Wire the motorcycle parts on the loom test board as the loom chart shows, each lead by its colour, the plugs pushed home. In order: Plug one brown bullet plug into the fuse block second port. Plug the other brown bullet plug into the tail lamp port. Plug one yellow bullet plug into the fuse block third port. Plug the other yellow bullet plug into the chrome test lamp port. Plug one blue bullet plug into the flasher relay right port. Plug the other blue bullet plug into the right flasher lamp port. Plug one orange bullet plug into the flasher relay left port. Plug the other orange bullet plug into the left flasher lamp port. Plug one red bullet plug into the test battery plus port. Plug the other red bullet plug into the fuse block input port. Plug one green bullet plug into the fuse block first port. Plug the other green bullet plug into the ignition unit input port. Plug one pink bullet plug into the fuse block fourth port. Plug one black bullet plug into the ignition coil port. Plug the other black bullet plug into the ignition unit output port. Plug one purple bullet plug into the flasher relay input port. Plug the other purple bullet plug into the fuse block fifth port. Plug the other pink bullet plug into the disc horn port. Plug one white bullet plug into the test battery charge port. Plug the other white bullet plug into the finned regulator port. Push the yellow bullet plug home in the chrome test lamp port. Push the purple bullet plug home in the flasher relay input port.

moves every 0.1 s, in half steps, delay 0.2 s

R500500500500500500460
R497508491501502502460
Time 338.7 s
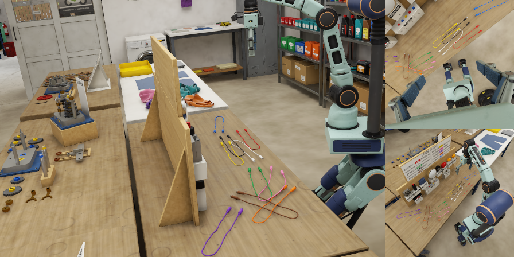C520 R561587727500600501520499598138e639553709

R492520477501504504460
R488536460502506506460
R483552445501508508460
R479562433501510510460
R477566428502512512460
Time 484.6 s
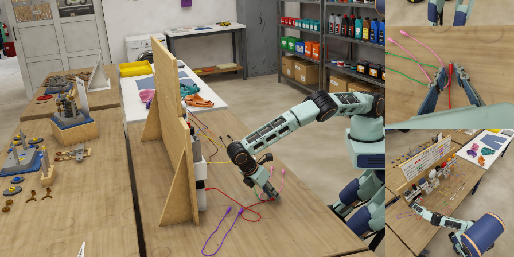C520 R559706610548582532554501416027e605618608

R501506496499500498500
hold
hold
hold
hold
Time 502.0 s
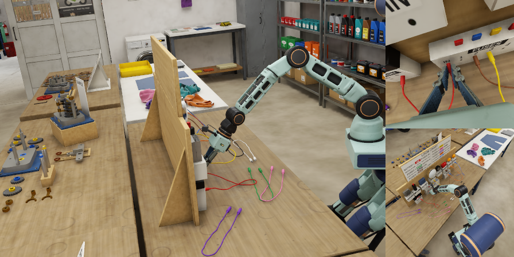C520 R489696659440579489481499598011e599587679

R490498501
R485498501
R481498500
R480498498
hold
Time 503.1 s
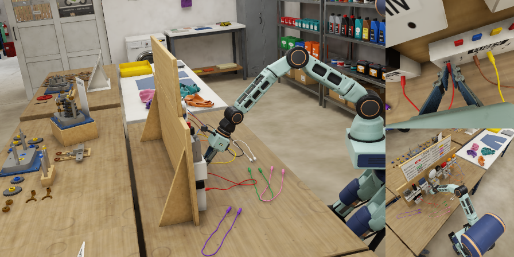C520 R489696659442581489481499598011e599588680

hold
R489498500
R501500502
R503500503
hold
hold
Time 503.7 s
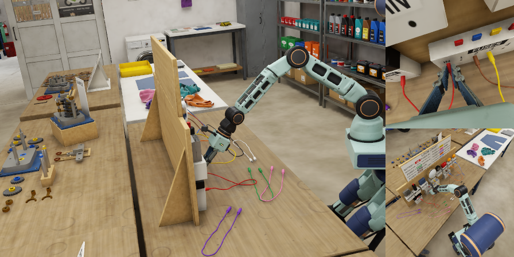C520 R489696659440579489481499598011e600586679

R501498504500500500517
hold
hold
hold
hold
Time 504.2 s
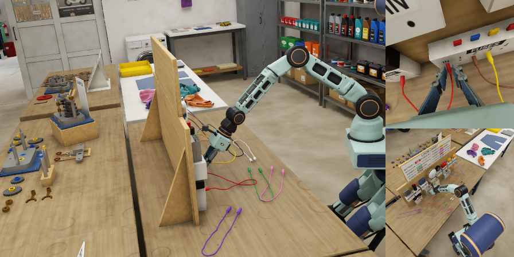C520 R490696660440579489481499598028e600586680

hold
R508494499
R522482503
R541464509
R560448513
R567448510500508500500
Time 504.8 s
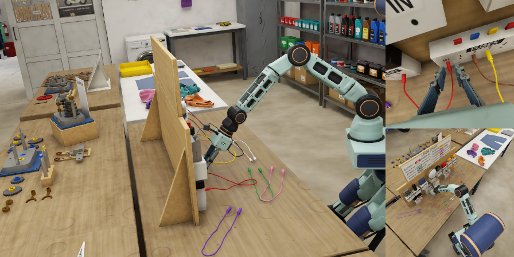C520 R493693660440579489481499598028e604581680

R563458510501520497500
R553468505501530497500
R546476505499536498500
R544480504499538498500
R540482505501538497500
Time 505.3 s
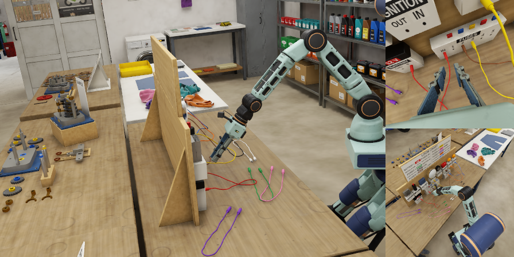C520 R509681663439579499498499600028e619567665

R540484505501538497500
R544488506501538497500e532496423
R542492506502538499500
R542496506502538499500
R542498506499538498500
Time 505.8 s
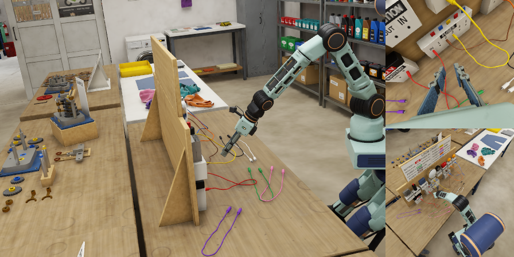C520 R521677664443580519532500595028e628564643

R543502508499538498500
R541506509502538499500
R540510505502538499500
R541512507499536498500
R541514509499536498500
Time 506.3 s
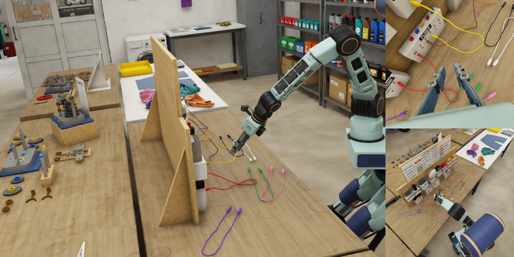C520 R533678666454580538563500577028e634567629

R539516509499538498500
R539518508499538498500
R539516509499536498500
R539516508499536498500
R537518508500536500500
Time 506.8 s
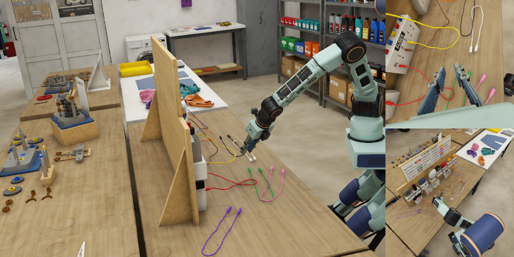C520 R544682669471581550586500550028e634572621

R536522511500536500500
R535522509499534498500
R531522508499530498500
R521524505499522498500
R511524502500512500500
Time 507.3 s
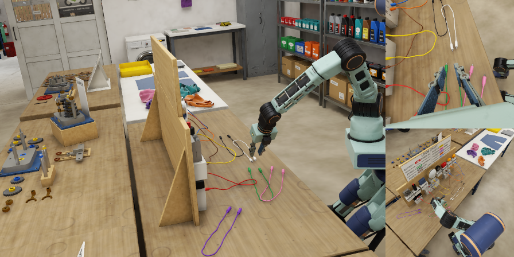C520 R554687671489582557598500519028e630578616

R507520502500506500500
R503510501
hold
hold
hold
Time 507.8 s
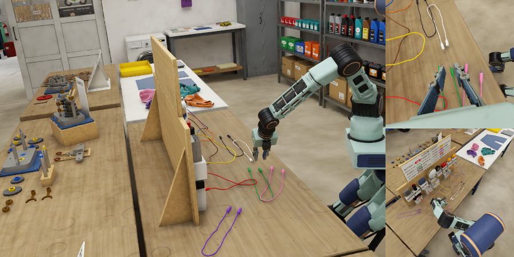C520 R557692672494582557599499511028e628580614

R500518500
R501538502500498500500
R501548502
R501548502500498500500
R500542500
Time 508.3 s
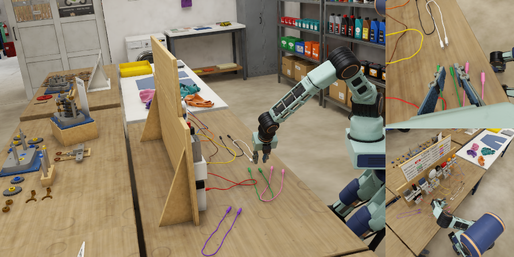C520 R557698672494582558599499512028e625584613

R500532500
R500522500
R497514499
hold
hold
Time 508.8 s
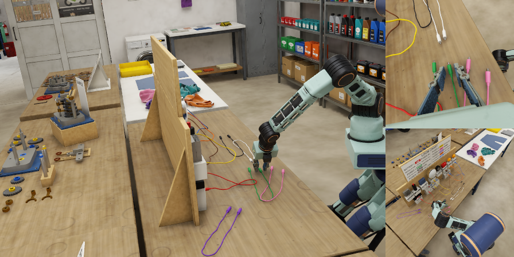C520 R557707672494582557599499512028e621589611

R500502500500500500490
R500502500500500500490
R500500500500500500490
R500500500500500500483
hold
hold
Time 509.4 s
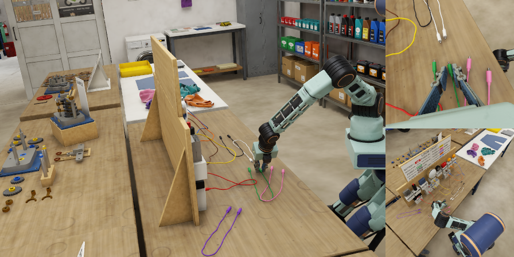C520 R556707672494582557599499512013e621589611

hold
hold
hold
hold
R500496500
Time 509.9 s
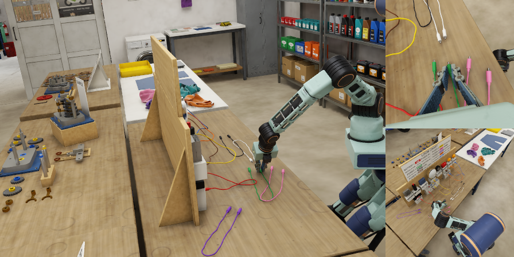C520 R556707672494582557599499512011e621589611

R500482500e499480504
R501466502e499462504
R500454500e501454502
R500450500e504452501
R500450500e504454501
R500460500e500460500
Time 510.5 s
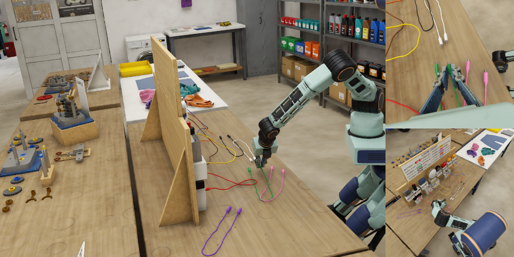C520 R556698672494582557599499512011e622579611

R500472500e495468498
R500488500e494482496
hold
R500500500
hold
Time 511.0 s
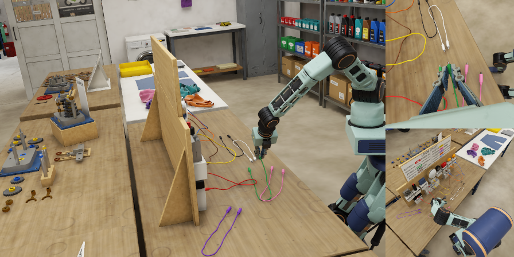C520 R557691672494582557599499512011e621573611

hold
R499480490498498501500
R495458479496498499500
R492436465491496499500
R487420458489492498500
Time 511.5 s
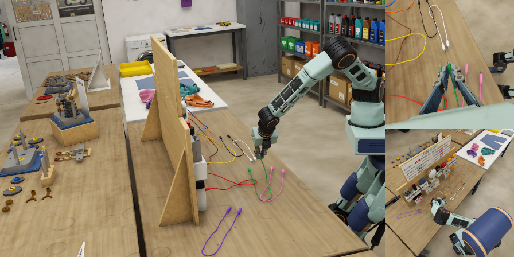C520 R556688671493582556599500513011e624569612

R488410453484490497500
R488406453482488496500
R485402452481486494500
R486402454480488492500
R484402459479488495500
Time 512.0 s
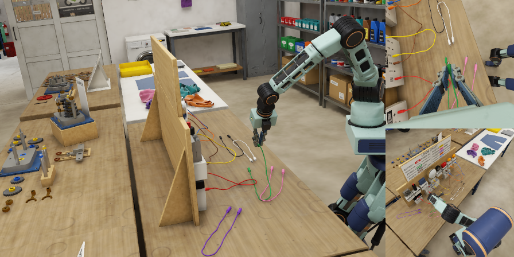C520 R553664659490589544597500522011e635552626

R482400466479488495500
R480396473480488492500
R477398483483486493500
R478402491488480496500
R478404499495472498500
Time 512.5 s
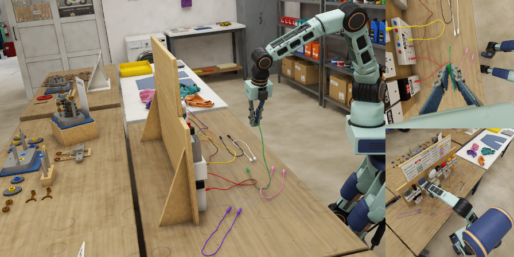C520 R548636649491596525594500534011e639544639

R479410505500466500500
R477412512504464501500
R478412521505464502500
R475412526503462503500
R477416531503462503500
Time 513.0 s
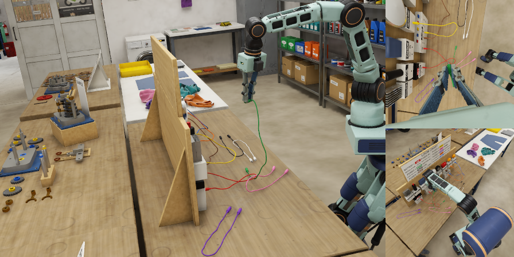C520 R542610650486597520580499560011e640542645

R477416536504464505500
R479416537504464505500
R485416537503462503500
R496418535503462503500
R506416536502464506500
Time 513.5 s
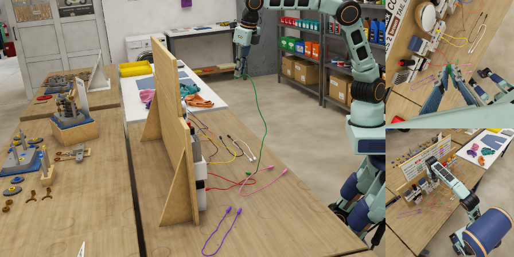C520 R537586660476596516554499584011e638542651

R516410528502464506500
R524410515502464506500
R524420485501466504500
R521434457501470502500
R518462426502474499500
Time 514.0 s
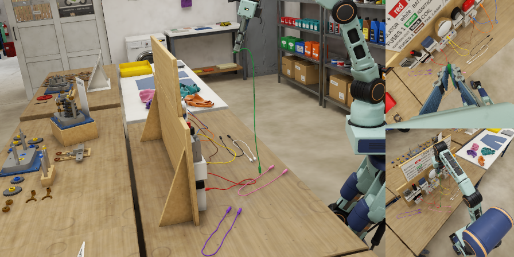C520 R540562666468594508522500598011e639540657

R519490404501476497500
R515508393499476498500
R510520395497478499500e513500472
R503526393499478498500
R500524392499478498500
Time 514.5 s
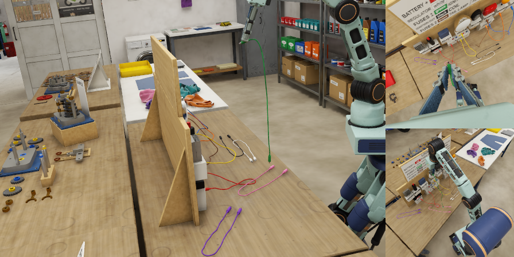C520 R545556643467594500497499600011e640541652

R501524394499478498500
R505524394497478499500
R512524394497478499500
R519522396500478500500
R526524398500478500500
